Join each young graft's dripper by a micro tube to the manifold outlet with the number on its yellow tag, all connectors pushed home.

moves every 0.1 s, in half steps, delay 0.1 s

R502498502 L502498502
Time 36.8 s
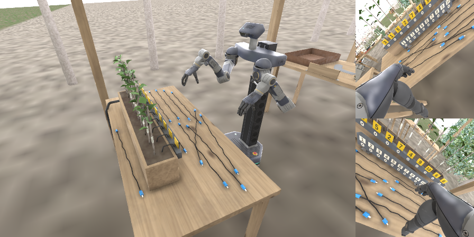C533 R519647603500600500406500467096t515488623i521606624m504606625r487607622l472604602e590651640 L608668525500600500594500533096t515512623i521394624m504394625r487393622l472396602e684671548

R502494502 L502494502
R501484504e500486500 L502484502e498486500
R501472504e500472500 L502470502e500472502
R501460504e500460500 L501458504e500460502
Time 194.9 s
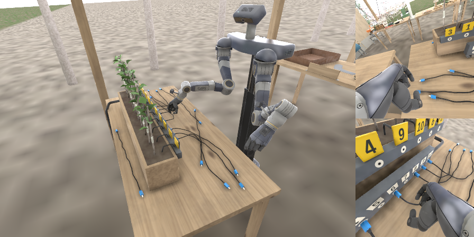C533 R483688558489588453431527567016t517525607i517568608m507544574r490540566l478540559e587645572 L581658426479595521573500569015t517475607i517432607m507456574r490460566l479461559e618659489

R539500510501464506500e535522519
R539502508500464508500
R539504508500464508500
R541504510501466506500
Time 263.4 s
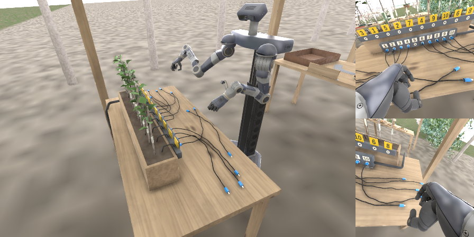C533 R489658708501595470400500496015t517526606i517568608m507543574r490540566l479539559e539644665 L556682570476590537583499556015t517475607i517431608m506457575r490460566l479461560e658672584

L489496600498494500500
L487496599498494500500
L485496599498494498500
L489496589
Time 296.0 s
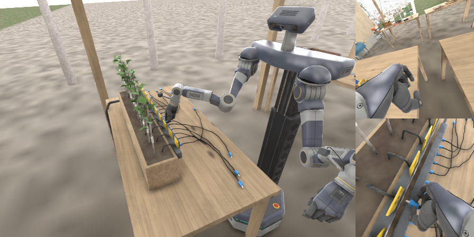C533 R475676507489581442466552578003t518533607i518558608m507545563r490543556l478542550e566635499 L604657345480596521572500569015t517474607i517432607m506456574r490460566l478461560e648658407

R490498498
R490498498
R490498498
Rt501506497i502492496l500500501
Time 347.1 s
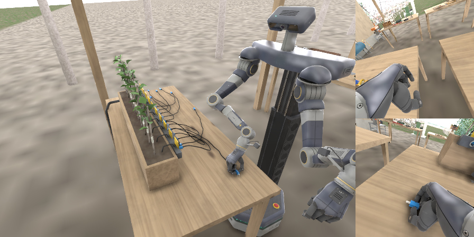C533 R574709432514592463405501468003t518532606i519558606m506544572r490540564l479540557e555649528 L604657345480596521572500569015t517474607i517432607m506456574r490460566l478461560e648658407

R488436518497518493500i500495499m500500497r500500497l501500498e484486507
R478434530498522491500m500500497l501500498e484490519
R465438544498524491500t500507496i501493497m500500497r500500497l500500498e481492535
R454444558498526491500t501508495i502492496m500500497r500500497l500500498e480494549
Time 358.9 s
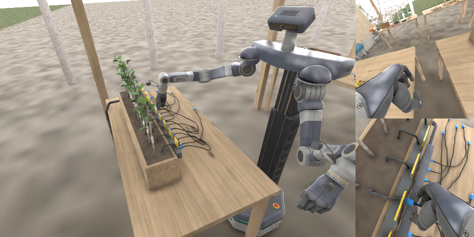C533 R457672548491581442477555581008t517531607i518563608m507543573r490541565l479540559e543624581 L600657357480595522574500567015t517474607i517432607m506456574r490460566l478461560e646663413

R519466526501488504500l500499501 L475498599502508500500
R530466526504482509500t500498499i500502499m500501501r500499501 L476498601502508500500
R532472523506476509500e527502542 L475500599502508502500
R533476521506472509500e527500542 L471500596502508502500
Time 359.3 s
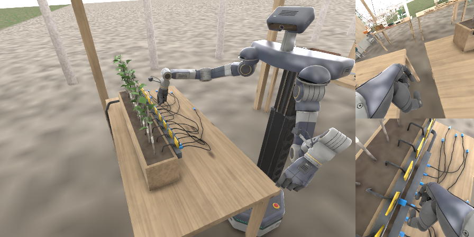C533 R463665555495583444462550578016t517525606i517569607m507544574r490540566l479539560e547624589 L593657382480595524579501562015t517474607i517432607m506456574r490460566l478461560e645669424

R533478521508470512500 L471500596504508501500
R533482521508470514500 L471502596504508501500
R534484525508468514500 L471502596502508500500
R535486531506468511500 L469500596502508500500
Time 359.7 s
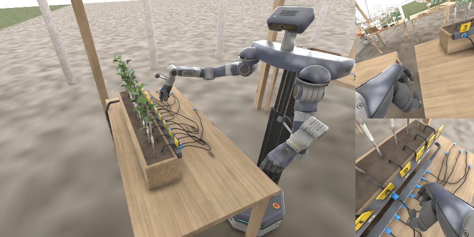C533 R469662559498585448443542570016t517525606i517569607m507544574r490540566l479539560e556627599 L587658401482595526582500558015t517474607i517432607m506456574r490460566l478461560e645673435

R534488535506470511500 L460498592502508500500
R532490537508470514500 L447500585502508502500
R532494537508468514500e545508533 L441502582502510502500
R532494535508468512500 L439500582502508500500
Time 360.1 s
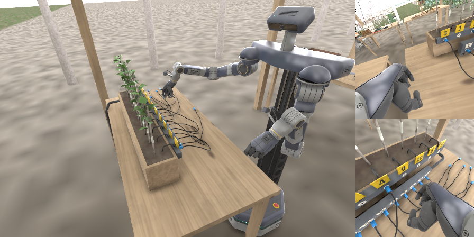C533 R476660568502588453424532556016t517525606i517569607m507544574r490540566l479539560e566629606 L576658421483594528585500552015t517474607i517432607m506456574r490460566l478461560e644674440

R534494537508470512500 L445500583502508500500
R534494537508470514500 L453500587504508503500
R534492537506468513500 L462500590502508502500e488498498
R534492537508468514500 L470500594502508502500
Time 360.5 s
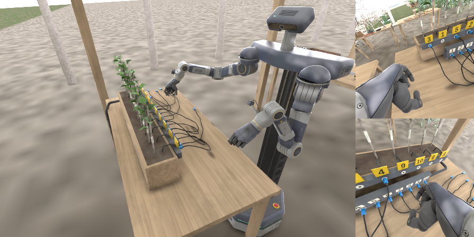C533 R483659577504591459409519535016t517525606i517569607m507544574r490540566l479539560e576632612 L564658443485594530589499546015t517474607i517432607m506456574r490460566l478461560e640674440

R534494537508468514500 L477500597502508502500
R534494537508470512500 L485500599502508500500
R534492537508470512500e540504514 L494500582502506500500
R534492535508468512500e539504512 L500500561502504500500
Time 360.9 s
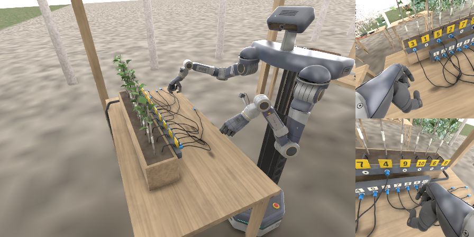C533 R489658585503594465402510517016t517525606i517569607m507544574r490540566l479539560e586635615 L561658461486594532591499542015t517474607i517432607m506456574r490460566l478461560e636673441

R532492533508470512500e535506507 L504500554502504500500
R531494530506472511500e530506504 L504500554502504502500
R524496525504478509500 L504500554502504502500
R515496517503486507500 L504500554502504500500
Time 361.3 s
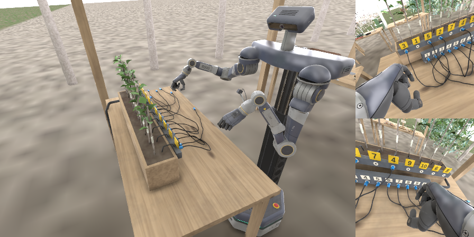C533 R495658592502595470400501497016t517525606i517569607m507544574r490540566l479539560e593636616 L561658473486593533592500539015t517474607i517432607m506456574r490460566l478461560e633673442

R509498508 L504500554502504500500
L503500558500504500500
L494500574500506500500
L482500590502508500500
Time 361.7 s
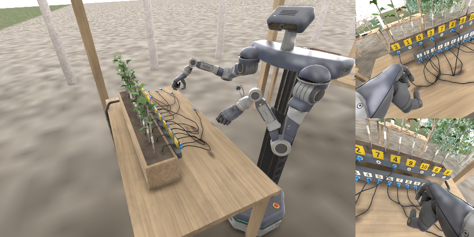C533 R496657593502596470400500494016t517525606i517569607m507544574r490540566l479539560e594636616 L560658490488593534593499536015t517474607i517432607m506456574r490460566l478461560e626671443

R502498498 L475500597502508502500e430476513
L473498597502508502500
L473498597504508501500
L473500595504508501500
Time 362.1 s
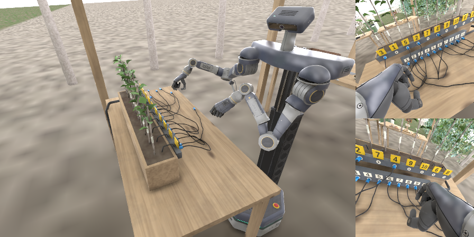C533 R496658593502595470400500494016t517525606i517569607m507544574r490540566l479539560e593636616 L553659512489593536595499530015t517474607i517432607m506456574r490460566l478461560e612665448

L474500591502508502500
L478498583502508502500
L484498562
L490500539502502500500
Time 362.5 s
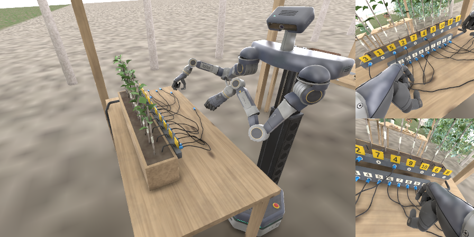C533 R496658593502595470400500494016t517525606i517569607m507544574r490540566l479539560e594636616 L548659529490593537597500526015t517474607i517432607m506456574r490460566l478461560e603659457

L497500518502502500500
hold
hold
L502498498
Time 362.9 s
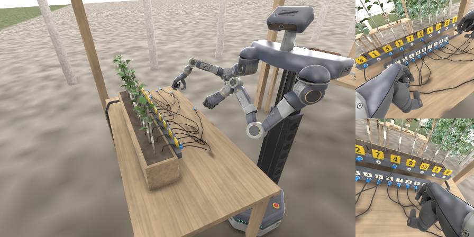C533 R496657593502596470400500494016t517525606i517569607m507544574r490540566l479539560e594636616 L548659530491592537597500525015t517474607i517432607m506456574r490460566l478461560e602658458

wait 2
L503498496
hold
L505500497
hold
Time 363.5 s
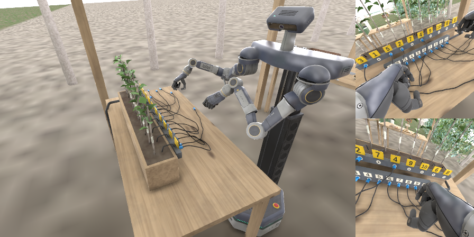C533 R496658593502595470400500494016t517525606i517569607m507544574r490540566l479539560e594636616 L548659530490592537597500525015t517474607i517432607m506456574r490460566l478461560e602659458

hold
hold
B500498500
L502498498 B498492500
B496483500
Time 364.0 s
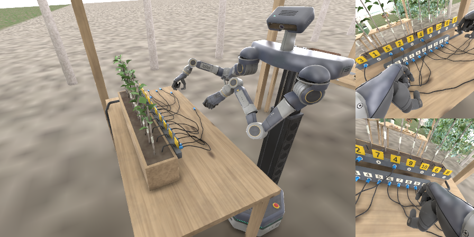C533 R496657594502596471400500494016t517525606i517569607m507544574r490540566l479539560e593636617 L548659530490592538597500525015t517474607i517432607m506456574r490460566l478461560e602659459

B495473500
B493465500
B492458499
B490452499
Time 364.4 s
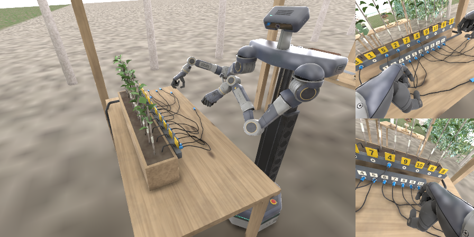C533 R493657606502596471400500494016t517525606i517569607m507544574r490540566l479539560e590636632 L545659543490592538597500525015t517474607i517432607m506456574r490460566l478461560e599658474

B490448500
B489446500
B489445499
B489445499
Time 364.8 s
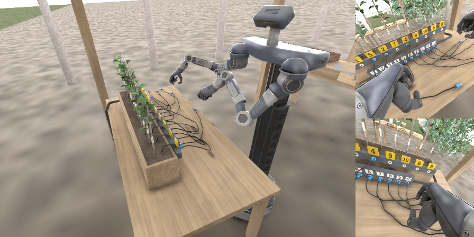C533 R487658633502595470400500494016t517525606i517569607m507544574r490540566l479539560e585636655 L539659570491592537597500525015t517474607i517432607m506456574r490460566l478461560e593659498

B489447500
B490450500
B491454499
B492460499
